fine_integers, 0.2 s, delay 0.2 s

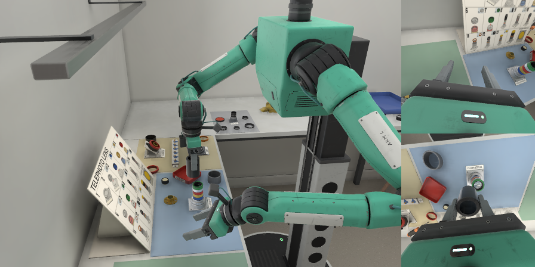R 422 70 171, 0 0 -100, -8 100 0, 49. L 446 375 149, 74 -35 -58, -42 -91 0, 70. Base. Camera 482 1045 776, -8 -89 -44, -99 10 -1
42215,7048,17135,1314,-31355,-19,4919,44553,37501,14892,25593,-5657,13263,6984,0,0,0

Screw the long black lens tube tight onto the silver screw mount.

40873,10024,16107,1320,-31353,-19,3879,44558,37515,14886,25595,-5662,13270,6984,14,-14,-2
